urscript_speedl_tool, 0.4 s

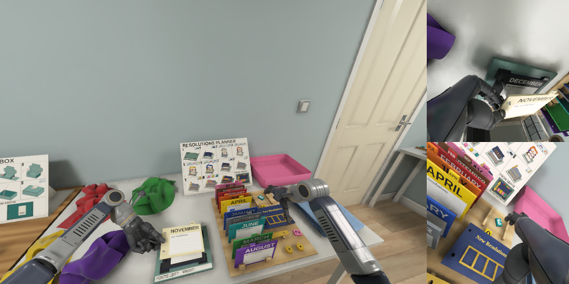R 285 540 468, 0 100 0, -21 0 98, 96, tips 15 -36 106, 21 130 107, 4 130 108, -12 131 105, -30 123 86. L -184 539 319, 93 7 -35, 9 -99 6, 0, tips 15 -39 124, 24 -52 126, 7 -53 125, -10 -42 56, -22 -42 51. Base. Head -12 24. Camera 615, 0 41 91, 100 0 0

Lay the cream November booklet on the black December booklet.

speedl(in_tool([0.000, 0.000, 0.000, 0.00, 0.00, 0.00]), a=5) # right
rq_move(0) # right
set_thumb([0.000, 0.000, 0.000]) # right
set_index([0.000, 0.000, 0.000]) # right
set_middle([0.000, 0.000, 0.000]) # right
set_ring([0.000, 0.000, 0.000]) # right
set_little([0.000, 0.000, 0.000]) # right
speedl(in_tool([0.001, -0.009, 0.001, 0.05, 0.00, -0.03]), a=5) # left
rq_move(255) # left
set_thumb([0.000, 0.000, 0.000]) # left
set_index([0.000, 0.000, 0.000]) # left
set_middle([0.000, 0.000, 0.000]) # left
set_ring([0.000, 0.000, 0.000]) # left
set_little([0.000, 0.000, 0.000]) # left
set_base([0.000, 0.000, 0.000])
set_head([0.00, 0.00])
